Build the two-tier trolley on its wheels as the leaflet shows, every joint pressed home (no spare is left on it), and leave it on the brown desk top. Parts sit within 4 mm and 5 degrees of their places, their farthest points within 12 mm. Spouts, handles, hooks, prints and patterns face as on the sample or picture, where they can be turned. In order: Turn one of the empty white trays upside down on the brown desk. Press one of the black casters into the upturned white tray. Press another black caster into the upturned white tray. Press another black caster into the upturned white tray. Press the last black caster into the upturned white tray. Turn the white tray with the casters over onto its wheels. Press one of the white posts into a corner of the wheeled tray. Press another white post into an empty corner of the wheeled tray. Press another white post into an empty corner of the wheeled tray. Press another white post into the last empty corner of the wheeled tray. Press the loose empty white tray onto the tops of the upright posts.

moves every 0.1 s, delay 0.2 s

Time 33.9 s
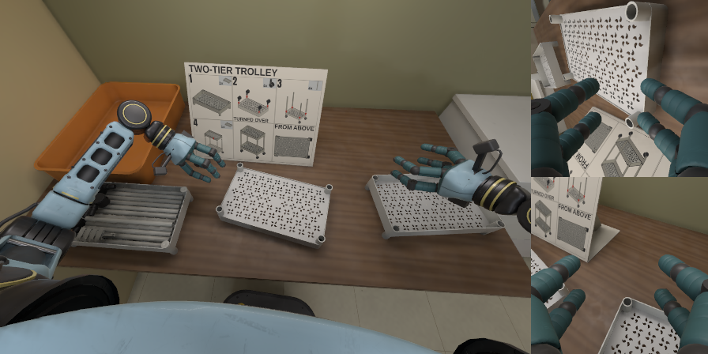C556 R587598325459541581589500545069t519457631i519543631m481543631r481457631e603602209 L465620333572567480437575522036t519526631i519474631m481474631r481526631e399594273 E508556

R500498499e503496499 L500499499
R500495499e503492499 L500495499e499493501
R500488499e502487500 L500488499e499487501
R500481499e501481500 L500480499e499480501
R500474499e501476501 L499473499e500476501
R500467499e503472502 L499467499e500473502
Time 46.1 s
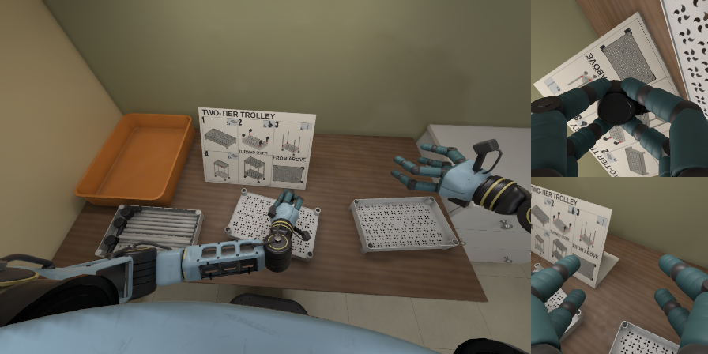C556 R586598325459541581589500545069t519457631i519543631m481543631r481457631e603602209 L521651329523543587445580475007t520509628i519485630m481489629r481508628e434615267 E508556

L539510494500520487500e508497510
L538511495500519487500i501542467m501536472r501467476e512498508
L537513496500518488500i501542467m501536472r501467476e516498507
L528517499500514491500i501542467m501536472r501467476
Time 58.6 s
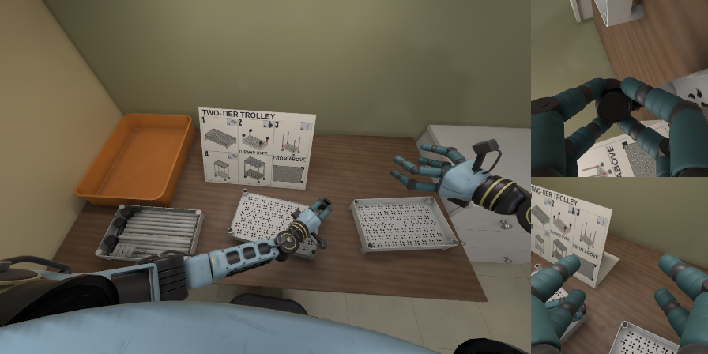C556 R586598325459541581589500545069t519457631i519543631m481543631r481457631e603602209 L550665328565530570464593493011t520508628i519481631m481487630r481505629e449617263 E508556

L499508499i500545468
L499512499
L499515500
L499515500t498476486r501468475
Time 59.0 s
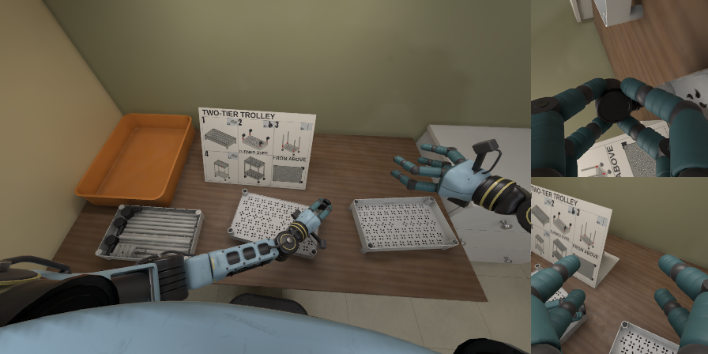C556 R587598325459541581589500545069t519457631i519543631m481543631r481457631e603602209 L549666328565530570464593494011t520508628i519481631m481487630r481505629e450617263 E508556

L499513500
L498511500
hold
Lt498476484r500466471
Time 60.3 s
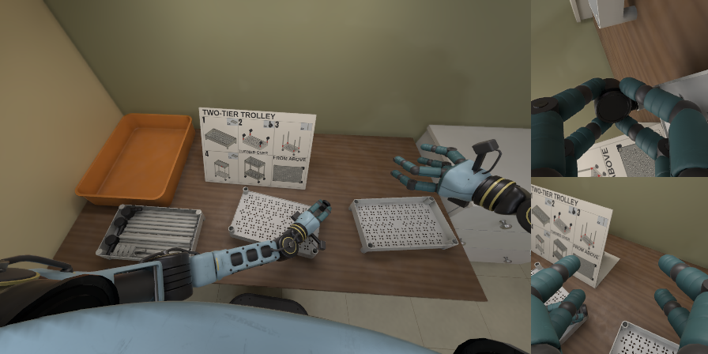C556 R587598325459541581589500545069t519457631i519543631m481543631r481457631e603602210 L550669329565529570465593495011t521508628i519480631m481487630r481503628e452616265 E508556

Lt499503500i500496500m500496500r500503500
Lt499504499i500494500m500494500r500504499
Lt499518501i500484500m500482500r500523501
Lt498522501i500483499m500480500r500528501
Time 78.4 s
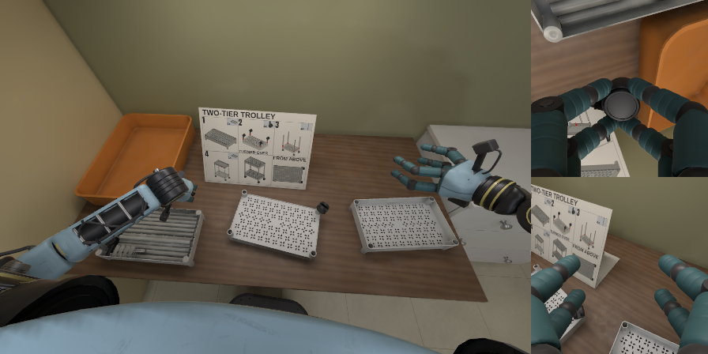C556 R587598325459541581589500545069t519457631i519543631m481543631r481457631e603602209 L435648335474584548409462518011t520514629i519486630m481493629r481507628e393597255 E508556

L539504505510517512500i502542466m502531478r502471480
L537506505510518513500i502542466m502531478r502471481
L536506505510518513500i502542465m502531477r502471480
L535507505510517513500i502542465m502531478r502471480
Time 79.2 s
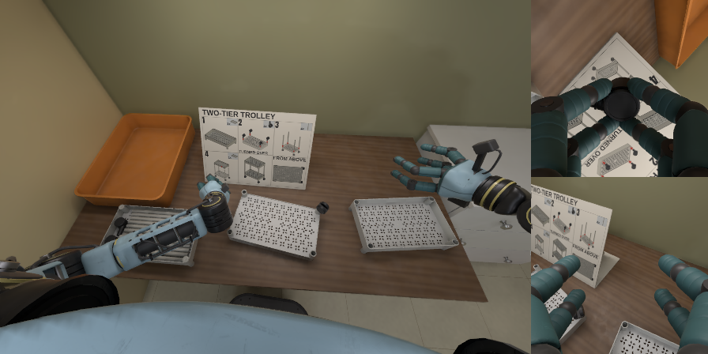C556 R587598325459541581589500545069t519457631i519543631m481543631r481457631e603602209 L458651340475563573436432536011t520514629i519486630m481493629r481507628e407607261 E508556

L534506505510517514500i502542465m502531478r502471481
L533508506509517513500i502542465m502531478r502471481
L531509506509516512500i502542465m502531478r503471481
L523515508506512509500i502542465m503530478r503471480
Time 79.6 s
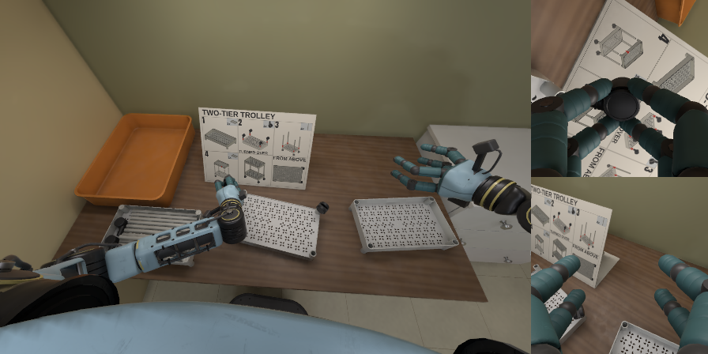C556 R587598325459541581589500545069t519457631i519543631m481543631r481457631e603602209 L472653343482549585458418538011t520514629i519486630m481493629r481507628e413609264 E508556

L513519509504508505500i502542465m503530478r503471480
L505517507t497473483i502542464m503530478r503471480
Li502542464m503530478r503471480
L500503500500500500500i502542464m503530478r503471480
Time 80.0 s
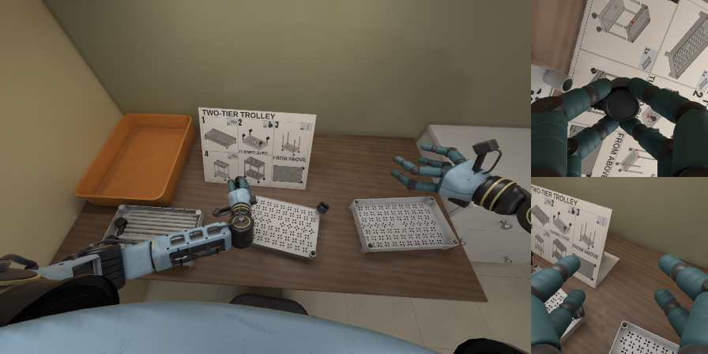C556 R587598325459541581589500545069t519457631i519543631m481543631r481457631e603602209 L479658346489541591472411536011t520514629i519486630m481493629r481507629e419611266 E508556

Li502542464m503530478r503471480
Lt498472484i502542465m503531478r503471481
Li502542465m503531478r503472481
Li502542464m503530478r503471480
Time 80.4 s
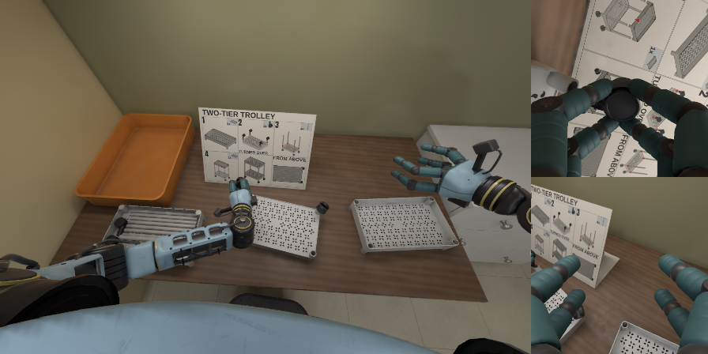C556 R587598325459541581589500545069t519457631i519543631m481543631r481457631e603602209 L480660346489541591472411536011t519515629i519487630m481493629r481507629e420612267 E508556

Li502542464m503531478r503471480
L498500500i502542464m503531478r503472481
Li502542464m503531478r503472481
Li502542464m503531478r503472481
Li502542464m503531478r503472481
Li502542464m503531478r503472481
Li502542464m503531478r503472481
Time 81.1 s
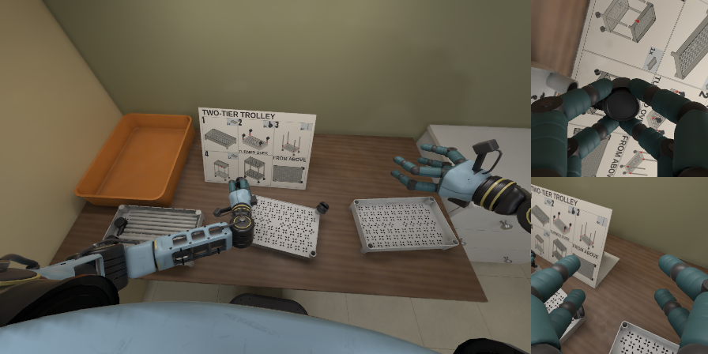C556 R587598325459541581589500545069t519457631i519543631m481543631r481457631e603602209 L479660346489541591472411537011t519515629i519487630m481493629r481507629e420611267 E508556

Li502542464m503531478r503472481
Li502542464m503531478r503472481
L499502500i502542464m503531478r503472481
L498504501499501500500i503542464m503530478r503472481
L498505502i503542463m503530478r503472481
L498504503i503542463m503530478r503472481
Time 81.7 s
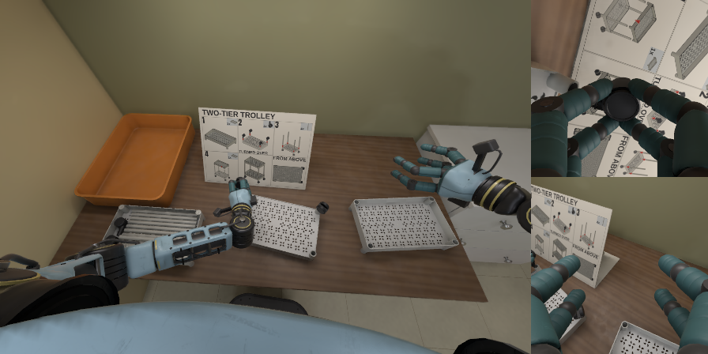C556 R587598325459541581589500545069t519457631i519543631m481543631r481457631e603602209 L479660347489541591472411537011t519515629i519487630m481493629r481507629e420611267 E508556

L498503503499500500500i503542463m503531478r503472481
L499503503i503542463m503530478r503472481
L499502503501500500500i503542463m503530478r503472481
L499502502504500501500i503542463m503530478r504472481
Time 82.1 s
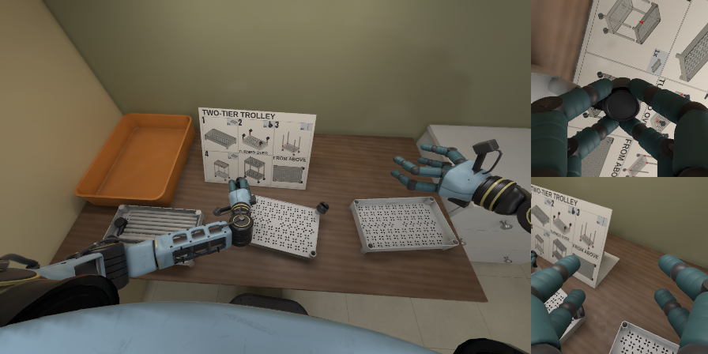C556 R587598325459541581589500545069t519457631i519543631m481543631r481457631e603602209 L479662348490542590472412538011t519515629i519487630m481493629r481507629e420611267 E508556

L499502500509500501500i503542463m503530478r504472481
L499502497513500501500i503542463m503530478r504472481
L500503494517500502500i503542463m503530478r504472481
L500503491519500502500i503542463m504530478r504472481
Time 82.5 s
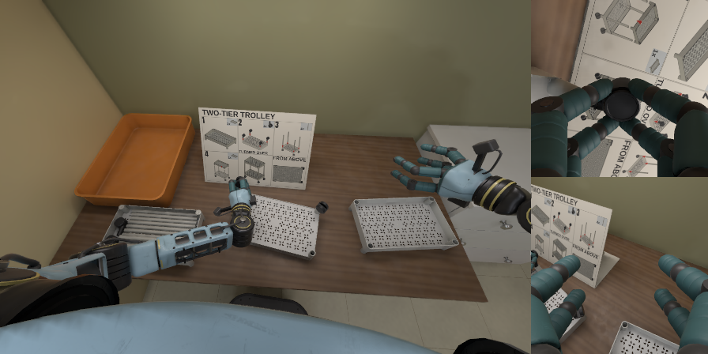C556 R587598325459541581589500545069t519457631i519543631m481543631r481457631e603602209 L479662349489537592473409533011t519515629i519487630m481493629r481507629e421612267 E508556

L501504490520500502500i503542463m504530478r504472481
L501504490519500502500i503542463m504530478r504472481
L501504492516500502500i503542463m504530479r504472482
L500503493513500501500i503542463m504530479r504472482
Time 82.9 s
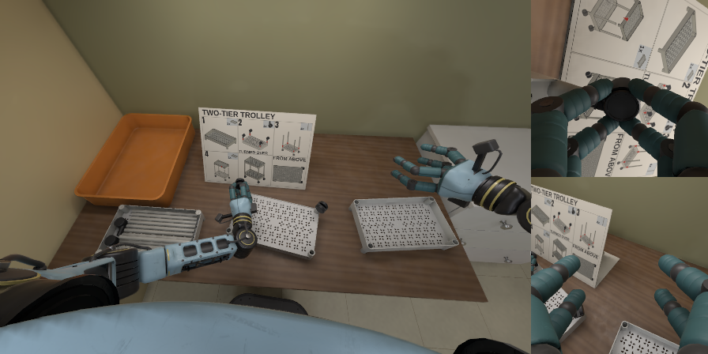C556 R587598325459541581589500545069t519457631i519543631m481543631r481457631e603602209 L479663346488516598475404513011t519515629i519487630m481493629r481507629e425614266 E508556

Li503542463m504530479r504472482
Lt498472483i503542463m504530478r504472481
Li503542463m504530479r504471481
L499501499500500500500i503542463m504530479r504471481
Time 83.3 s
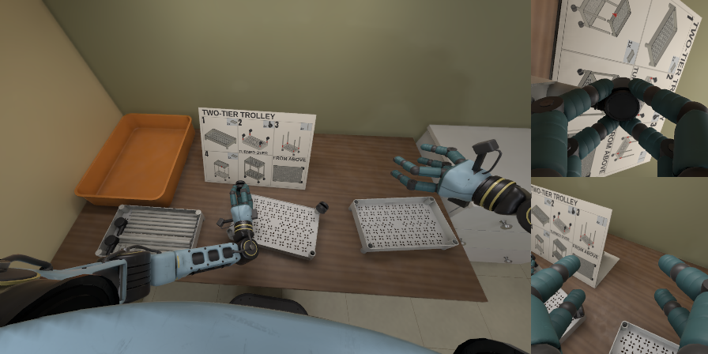C556 R587598325459541581589500545069t519457631i519543631m481543631r481457631e603602209 L479664345489502599477403499011t519515629i519487630m481493629r481507629e431615265 E508556

Li503542463m504530479r504471481
Li503542463m504530479r504471481
Li503542463m504530479r504471481
Li503542463m504530479r504471481
L499504499i503542463m504530479r504471481
L499505499t499483492i502527483m503518490r503483491
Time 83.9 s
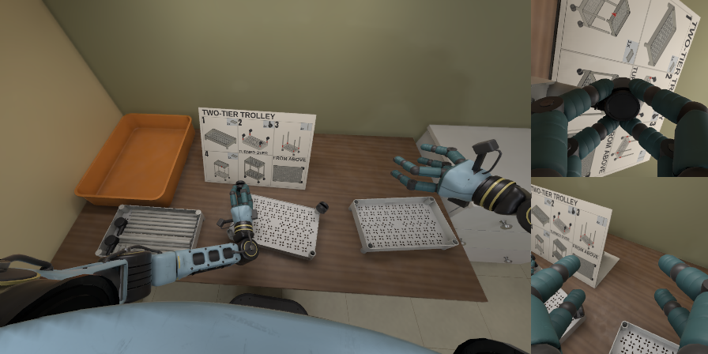C556 R587598325459541581589500545069t519457631i519543631m481543631r481457631e603602209 L479664345489501599477403498011t519515629i519487629m481493629r481507629e431615265 E508556

L499503499t500498499i500503499m500502499r500498499
Lt500502500i500498500m500498500r500502500
L499500500498500500500t499503500i500496500m500496500r500503500
L498500500494500500500t499504500i500496500m500495500r500504500
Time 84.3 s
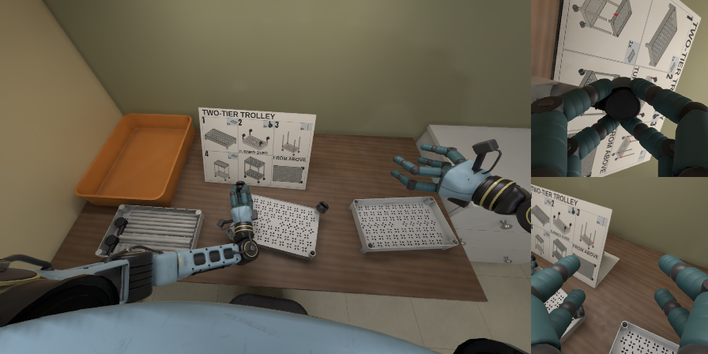C556 R587598325459541581589500545069t519457631i519543631m481543631r481457631e603602209 L479665345489501599476403498013t520516629i519487630m481493629r481508629e432616265 E508556

L498498500487499499500t499502500
L498496500481499498500r500503500
L499495500477500497500
L499495500480501498500
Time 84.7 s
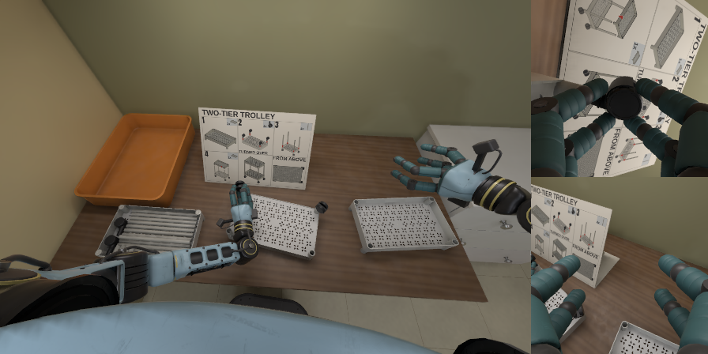C556 R587598325459541581589500546069t519457631i519543631m481543631r481457631e603602209 L479665344488507599476403504023t519522630i519482630m481488629r481512629e430615265 E508556

hold
L500498499495500499500r500501500
hold
Lt500501502i500502501m500501502r500499502
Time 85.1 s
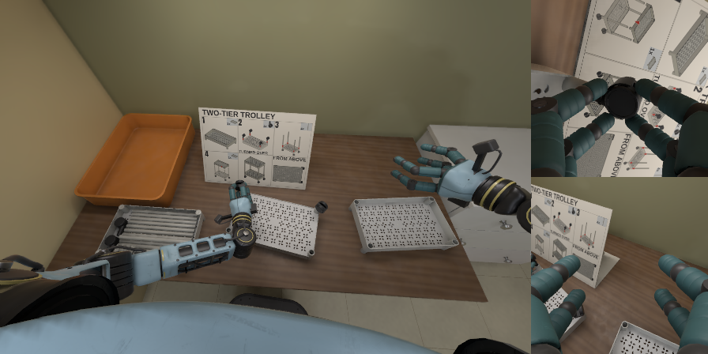C556 R587598325459541581589500546069t519457631i519543631m481543631r481457631e603602209 L479664345489530595474407526023t519521630i519482630m481488629r481514629e423614264 E508556

L500500499500500500500t500503502
Li500503501m500502501r500498501
L499500500i500504500m500504500r500496500
Li500504500m500505500r500495500
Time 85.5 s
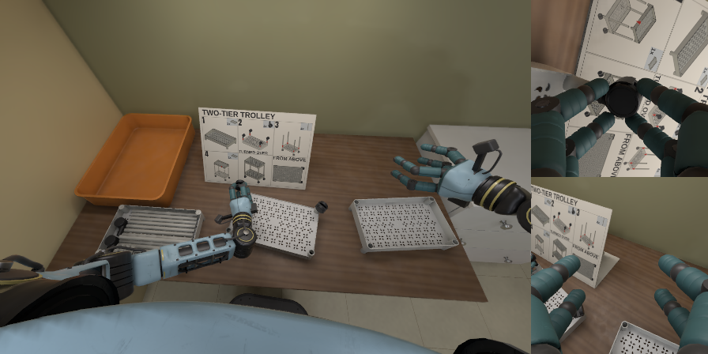C556 R587598325459541581589500545069t519457631i519543631m481543631r481457631e603602209 L479664344489531595473407527024t519523631i519483631m481488631r481513631e423614264 E508556

Li500502500r500495500
Li500499500m500505500r500495500
Lt500494498i500507497m500506497r500493497
Lt500482493i500525487m500522486r500476486
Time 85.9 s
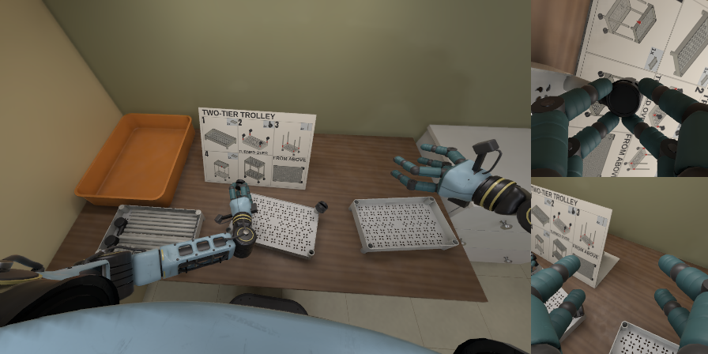C556 R587598325459541581589500545069t519457631i519543631m481543631r481457631e603602209 L479664345489531595474407527022t519524631i519486631m481493631r481510631e423614264 E508556

Lt500473488i500536477m500533475r500465474
L499501499t500472485i500535474m500535469r500462468
L499504499t499472486i500536472m500536469r500461467
L499508499
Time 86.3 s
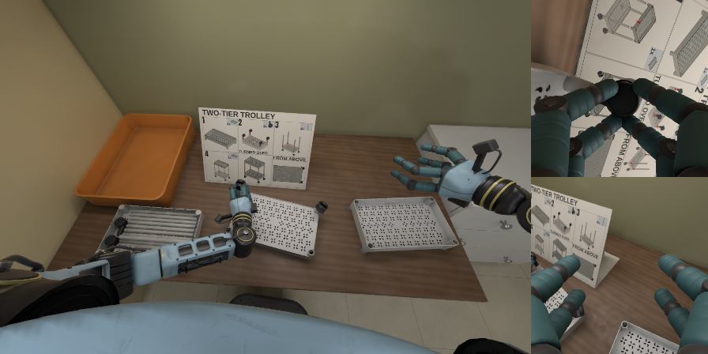C556 R587598325459541581589500545069t519457631i519543631m481543631r481457631e603602209 L479664345489531594474407527011t519519629i519491629m481497629r481507630e423614264 E508556

L499512499i500536472m500535469
L499514499
L499514500
L499513499
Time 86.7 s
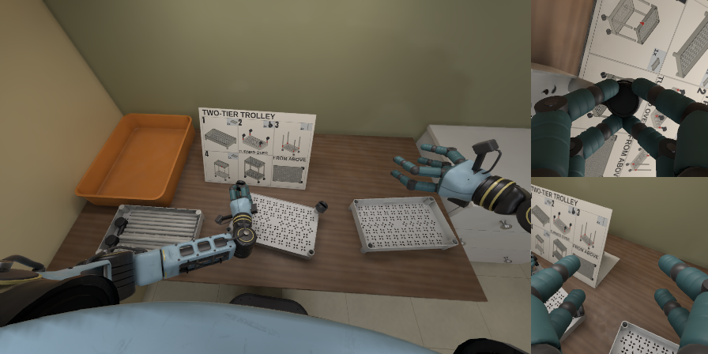C556 R587598325459541581589500545069t519457631i519543631m481543631r481457631e603602209 L479666345489530595473407527011t520518629i519492629m481497629r481507630e424614265 E508556

L499511499
L499509499
L499508499
hold
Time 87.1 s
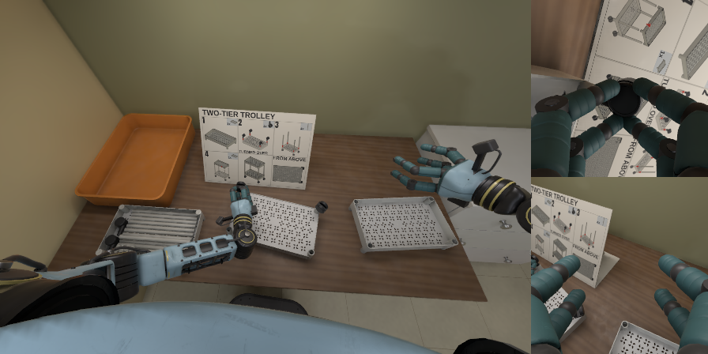C556 R587598325459541581589500545069t519457631i519543631m481543631r481457631e603602209 L479668345489530595473407526010t520519630i519493628m481498628r481508630e425614265 E508556

hold
L499503499
L499499499t499478490i500528481m500527479r500467477
L499498499t500492497i500510495m500510494r500487494
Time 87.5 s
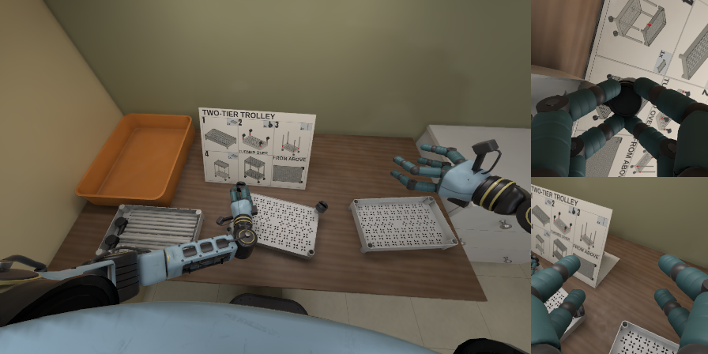C556 R587598325459541581589500545069t519457631i519543631m481543631r481457631e603602210 L479668345489530595473407526010t520520630i519493628m481499628r481509631e425614265 E508556

Lt500501500i500499500m500499500r500501500
Lt500504500i500497500m500497500r500503500
L499499499t500505500i500495500m500496500r500505500
Lt499516501i500479501m500473501r500519500
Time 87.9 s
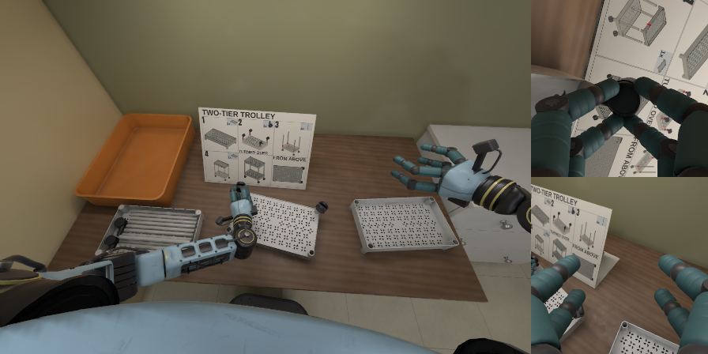C556 R587598325459541581589500545069t519457631i519543631m481543631r481457631e603602209 L479668344489531594473408527013t520521630i519492629m481497629r481510631e425614264 E508556

Lt498516501i500480502m500470501
Lt499507501m500479501r500514500
Lt499497500i500493501m500491501r500507500
Lt500494500m500498501
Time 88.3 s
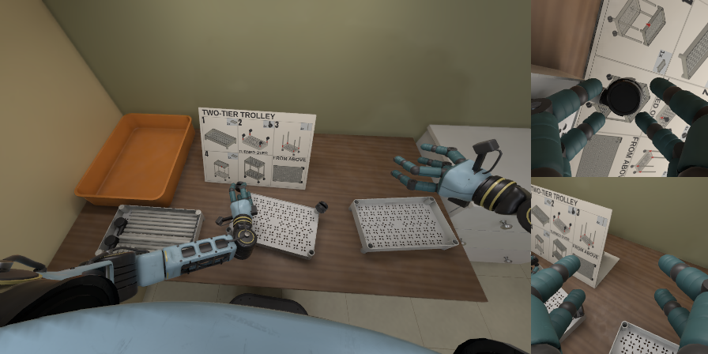C556 R587598325459541581589500546069t519457631i519543631m481543631r481457631e603602209 L479668344489531595474407527046t519537631i519474630m481474630r481526631e425614264 E508556

Li500498501
Lt500498500
Li500499500
hold
L499499499
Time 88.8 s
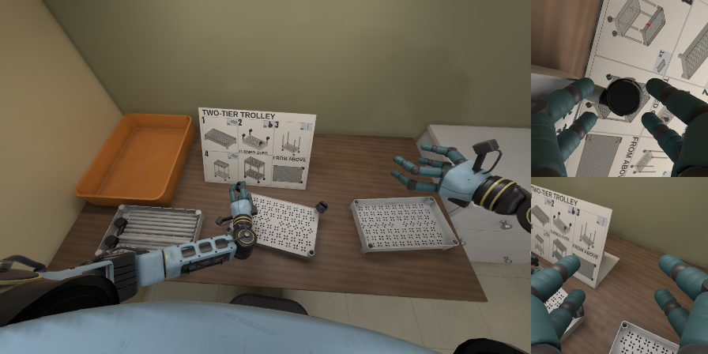C556 R587598325459541581589500545069t519457631i519543631m481543631r481457631e603602209 L479668344489531595474407527045t519531631i519470631m481469631r481530631e425614264 E508556

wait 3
L501495488
L502489478
L502478471e485498491
L499469473501499499500
L490468480502494496500
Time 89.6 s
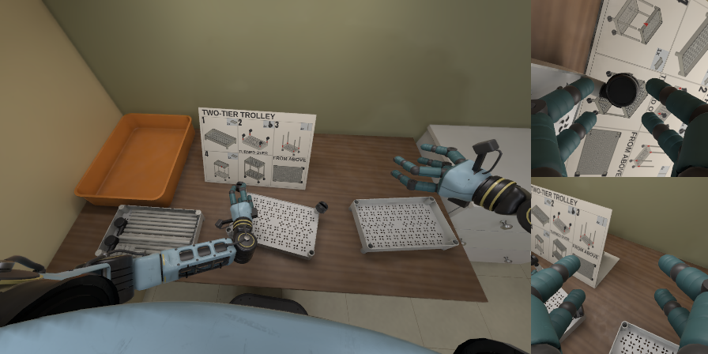C556 R587598325459541581589500546069t519457631i519543631m481543631r481457631e603602209 L480666340489531594474407527045t519531631i519470631m481469631r481530631e423614262 E508556

L479473489503488493500t500495500i500504500m500505500r500496500
L470481497505483491500t500492499i500512498m500512498r500488498
L466487500506480490500t500496500i500504500m500504500r500496500
L464491502506479489500t500491497i500514496m500514496r500486496
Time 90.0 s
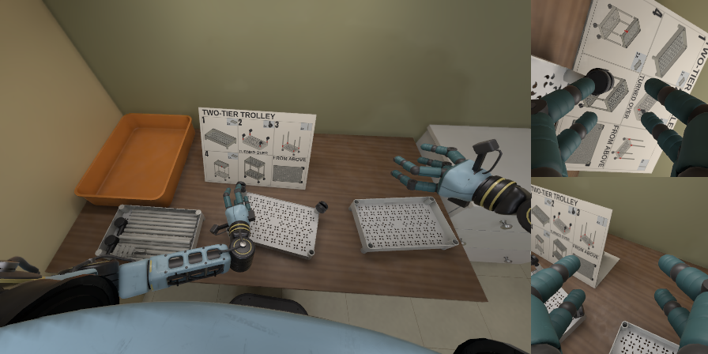C556 R587598325459541581589500546069t519457631i519543631m481543631r481457631e603602209 L476656334483530594467408523041t519528631i519471631m481471631r481529631e418613260 E508556

L464493502506479489500t500501501i500497501m500497501r500503501
L463493502506479489500i500496501m500496501r500504501
L464493502505480489500
L464493501505480489500t500502500
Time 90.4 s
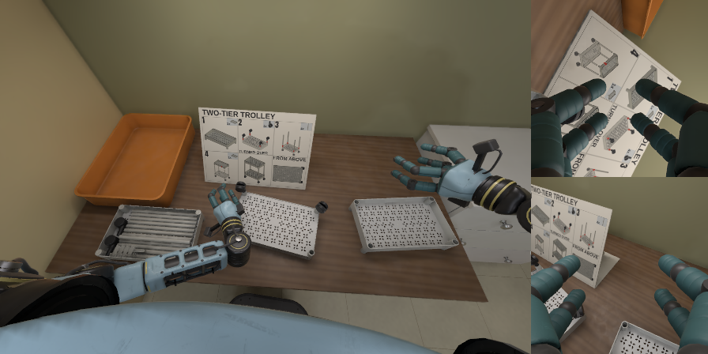C556 R587598325459541581589500546069t519457631i519543631m481543631r481457631e603602209 L466653335467527590454412510025t519522630i519480629m481481629r481519629e417613257 E508556

L464494502505480488500
L465494501504480488500
L465495500504480487500
L466494500504481487500
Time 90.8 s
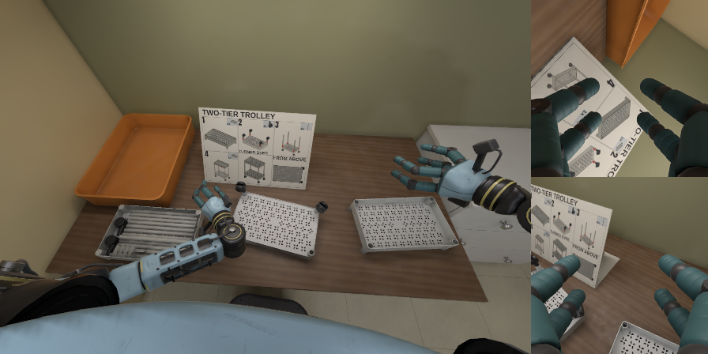C556 R587598325459541581589500546069t519457631i519543631m481543631r481457631e603602209 L452650336449528581441420491035t519526631i519474631m481474631r481526631e416613255 E508556

L466495499504481486500
L467495499504481486500
L467495498503482485500e493497497
L467496497503482485500e491496497
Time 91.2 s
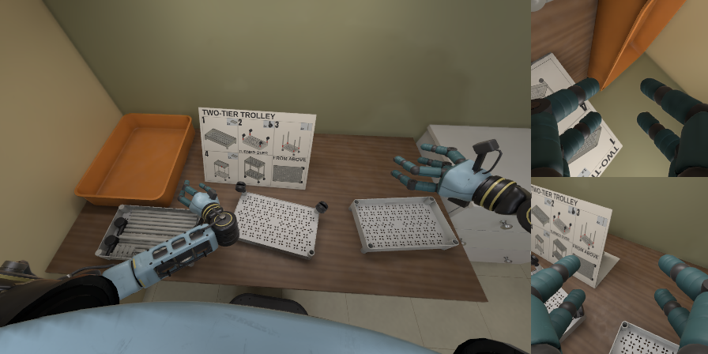C556 R587598325459541581589500546069t519457631i519543631m481543631r481457631e603602209 L442649335438533572434429476036t519526631i519474631m481474631r481526631e415613253 E508556

L468496497503483484500
L468497496503483484500
L469497495503484483500
L470497495503484483500
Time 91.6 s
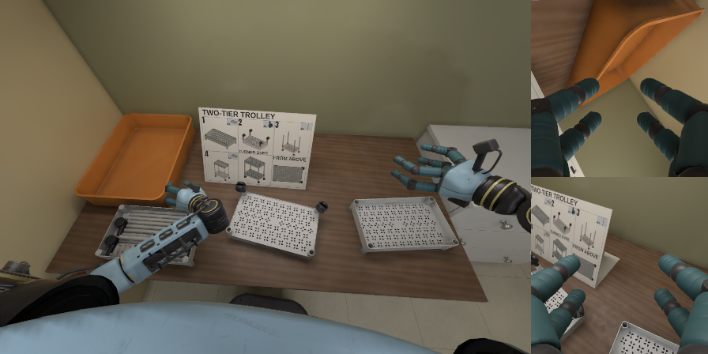C556 R587598325459541581589500546069t519457631i519543631m481543631r481457631e603602209 L431648335431542559429442459036t519526631i519474631m481474631r481526631e412612252 E508556

L470497495502484483500
L469497495502484483500
L469498495502484483500
L469498494502484483500
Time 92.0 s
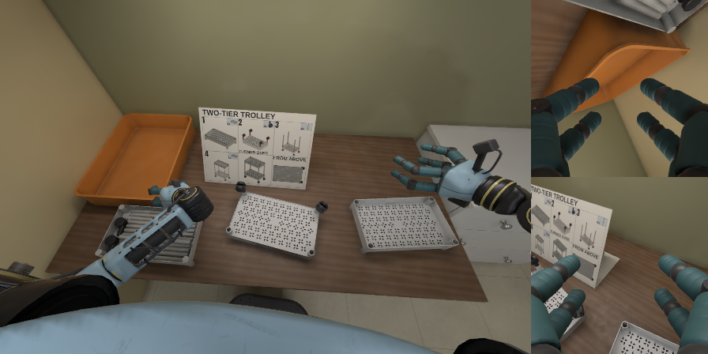C556 R587598325459541581589500546069t519457631i519543631m481543631r481457631e603602209 L419647333431556546429460443036t519526631i519474631m481474631r481526631e409610249 E508556

L470498494502484483500
L471498493502484483500
L471498493502485483500
L472499493501485483500
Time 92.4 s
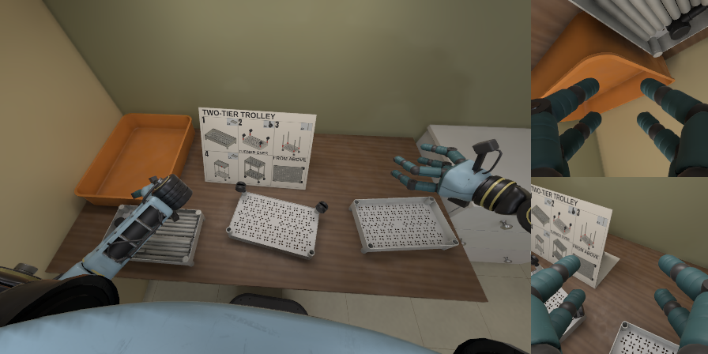C556 R587598325459541581589500546069t519457631i519543631m481543631r481457631e603602209 L409647331436568536434475429036t519526631i519474631m481474631r481526631e406609245 E508556

L472499492500485483500
L472500492499484482500
L473500491499484482500
L473501490499485482500
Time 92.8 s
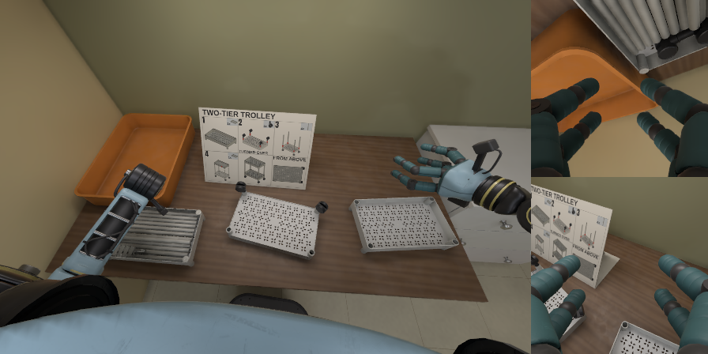C556 R587598325459541581589500546069t519457631i519543631m481543631r481457631e603602209 L400647329446580526444489418036t519526631i519474631m481474631r481526631e405608242 E508556

L474502490498485483500
L475502489497485483500
L476502489497485483500
L476503489496485482500
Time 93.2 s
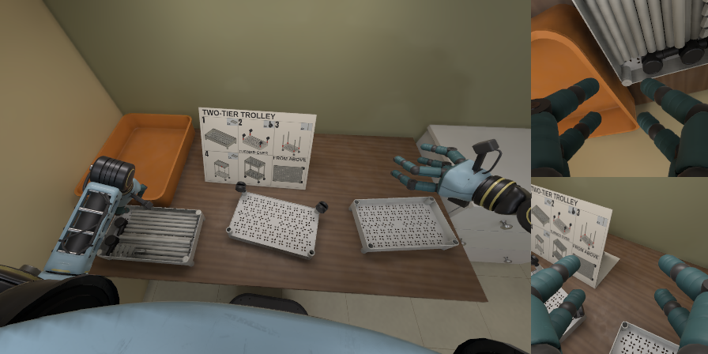C556 R587598325459541581589500546069t519457631i519543631m481543631r481457631e603602209 L391648325460590516458498409036t519526631i519474631m481474631r481526631e406609241 E508556

L476503489496486482500
L476503489496486482500
L477505488496486483500
L479512488497486483500
